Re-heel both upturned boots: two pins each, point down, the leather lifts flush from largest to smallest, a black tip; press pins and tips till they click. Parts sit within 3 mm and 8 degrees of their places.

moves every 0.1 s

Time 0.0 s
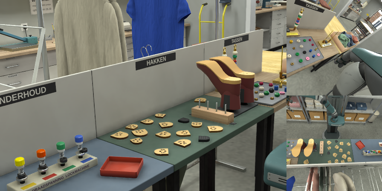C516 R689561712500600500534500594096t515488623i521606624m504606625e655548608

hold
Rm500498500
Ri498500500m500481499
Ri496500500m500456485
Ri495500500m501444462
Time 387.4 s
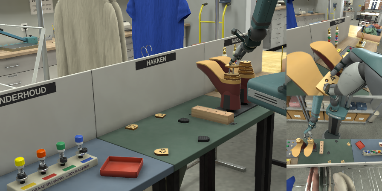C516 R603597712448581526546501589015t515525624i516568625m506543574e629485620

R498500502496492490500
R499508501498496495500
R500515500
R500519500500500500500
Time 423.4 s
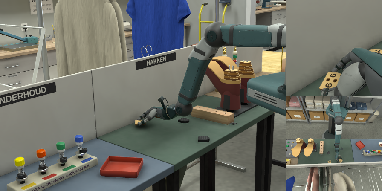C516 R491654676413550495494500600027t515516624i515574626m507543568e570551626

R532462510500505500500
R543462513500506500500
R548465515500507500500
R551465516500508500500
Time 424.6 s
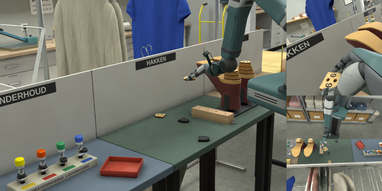C516 R552608695417550526530500595027t515516624i515574626m507543568e603502630

R552466517500511500500
R553468517500511500500
R555471518500512500500
R558481519500512500500
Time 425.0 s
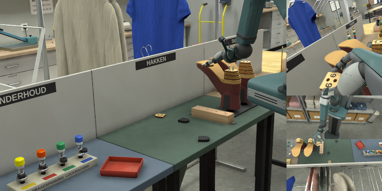C516 R575595703422550539545500589027t515516624i515574626m507543568e617490624

R559491520500513500500
R557499519500512500500
R551503517500511499500
R534510511500507499500
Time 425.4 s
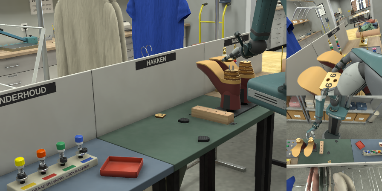C516 R598593711430550552560500580027t515516624i515574626m507543568e626489624

R515515505500503500500
R505511502
hold
hold
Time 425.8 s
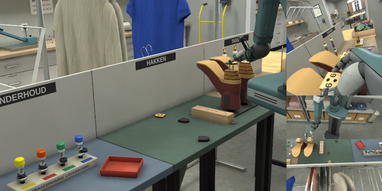C516 R602597712432550554562500578027t515516624i515574626m507543568e627492628

R501500500500500500500
Rt499505500m500501499
R500502501499501501500
R500504500499501503500
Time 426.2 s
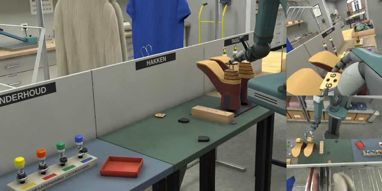C516 R602597712432550554562501578028t514516624i515574626m507544567e627492628

R500506500499501503500
R500507500
R500507500
R500507500
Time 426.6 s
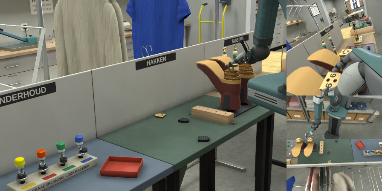C516 R602600712431548554563503577028t514516625i515574626m507544567e627494630

hold
hold
hold
Rt500503500i500498500
R500498500t500499500i500499500
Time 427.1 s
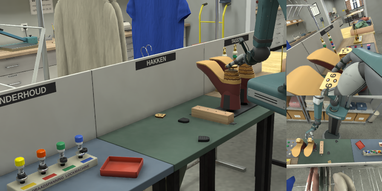C516 R602601712431548554563503577028t514516625i515574626m507544567e627494631

R500493500t500498500i500502500
R500489500t500496500i500504500
hold
R501497500t500499500i500504500m500499503
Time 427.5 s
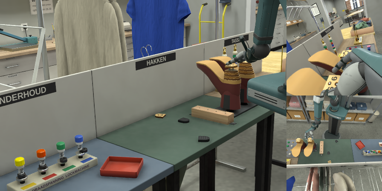C516 R602598712431548554563503577033t514513625i515578626m507544567e627492629

Rt501501500m500499505
R500500500m500500506
Rt501507500i500493500m500500505
R500500500498499498500t500513500i500488500
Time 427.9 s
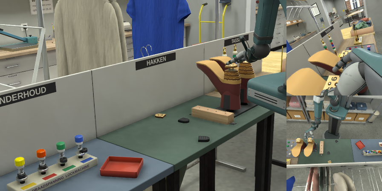C516 R602598712431548554563503577032t515514625i515579626m507544573e627492629

R500499501496498496500t500508500i500492500
R500498501494496492500t501510498i501491498m500500499
R499498501492494488500t500503500i500497500m499500500
R499497501490492484500t501508498i501490498m500500499
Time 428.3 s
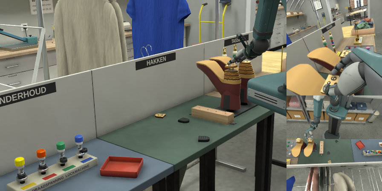C516 R602598712435561546560503580014t515526624i515567625m506543573e628489625

R499497501489489482500t501516496i502482495m500500497
R499497501490488482500t500503499i500497499m500500501
R499498502492488483500t499495502i499508502
R499499502495489486500
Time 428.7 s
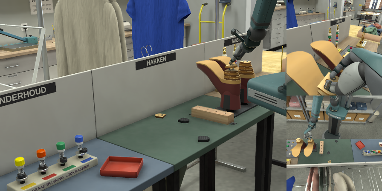C516 R602598712448581526546501589005t515532623i516561624m506543574e629486620

R499499501497492490500
R500503500498496495500t500498500
R500508499
R500510499
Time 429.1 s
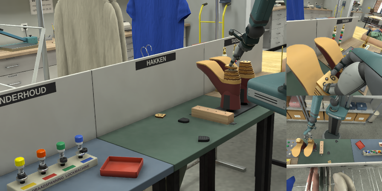C516 R602599712454587519539500592014t515527624i515568625m506543574e629486620

R500511499t500499500
R500511499
R500511500
hold
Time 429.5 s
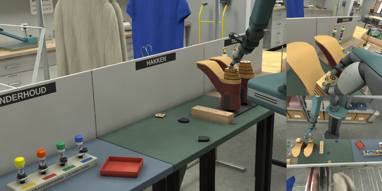C516 R602602712454586520539499592014t517527624i516567625m506543574e628487623

R500507499i499500500
Rt497499500
R500507499t496499500
R500506499t496492500i499508500
R500497499t496477500i499522500
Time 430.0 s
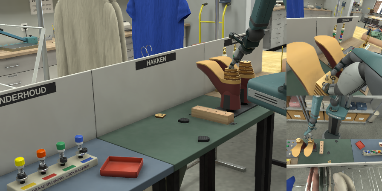C516 R602602712454586520539500592016t517525624i515569625m506543574e628487623

R498487499499499499500t495472499i498527499
R488479500498493495500t498480499i500519499
R476478499497486490500t501496500i501504500
R467483500497480486500t502504501i501496501
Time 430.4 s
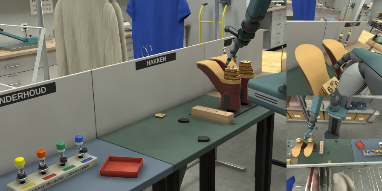C516 R596594711461591511525500597050t514502624i515591625m506543574e627484618

R462489500497477485500
R460492500498476485500t501503500
R459492499500476486500
R459494498501476487500
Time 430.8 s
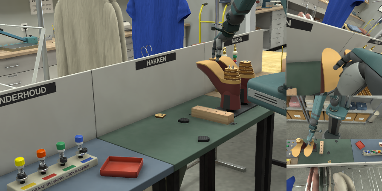C516 R580591711481598498489500599044t515507624i515587626m506543574e622485618

R459499497503475487500
R459511497504475487500
R458523496505475488500
R458533496506475489500
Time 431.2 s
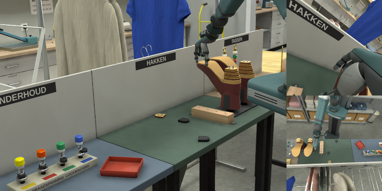C516 R563597710501600501452500588044t515507624i515587626m506543574e614490622

R458538495507475489500
R459540495509475490500
R459541495510475490500
R457543494511476491500
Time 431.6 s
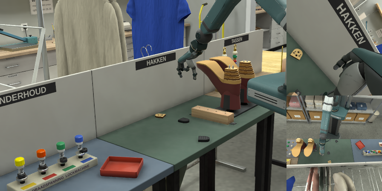C516 R546615709514598517423500564044t515507624i515587626m506543574e602502629

R457544494511477493500
R457545494512479494500
R457544494512480495500
R457544494513481496500
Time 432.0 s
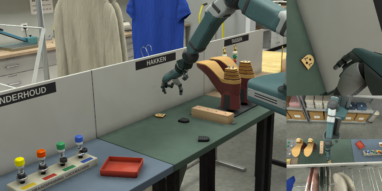C516 R528634708515591538407500536044t515507624i515587626m506543574e589518633

R458544494513482497500
R465543495512485498500
R474539496510489499500
R485530497506494500500
